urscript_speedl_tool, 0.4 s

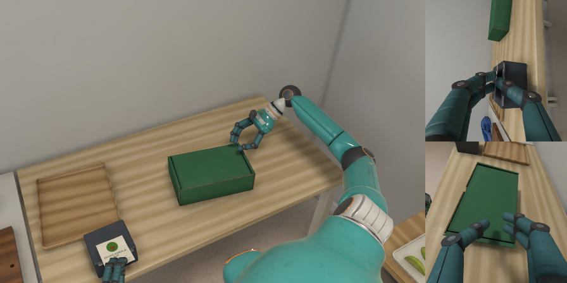R 111 887 976, -68 70 -21, -48 -20 86, 21, tips 0 -20 145, 12 19 147, -12 19 147. L -217 923 533, 1 21 98, 12 97 -21, 0, tips 0 6 145, 12 -6 146, -12 -7 146. Base. Camera 1028, 2 67 74, 100 -3 0

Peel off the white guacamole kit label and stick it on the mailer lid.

speedl(in_tool([0.000, 0.000, 0.000, 0.00, 0.00, 0.00]), a=5) # right
rq_move(211) # right
set_thumb([0.000, 0.000, 0.000]) # right
set_index([0.000, 0.000, 0.000]) # right
set_middle([0.000, 0.000, 0.000]) # right
speedl(in_tool([0.093, -0.122, 0.099, -0.03, 0.13, 0.03]), a=5) # left
rq_move(255) # left
set_thumb([0.000, 0.000, 0.000]) # left
set_index([0.000, 0.000, 0.000]) # left
set_middle([0.000, 0.000, 0.000]) # left
set_base([0.000, 0.000, 0.000])
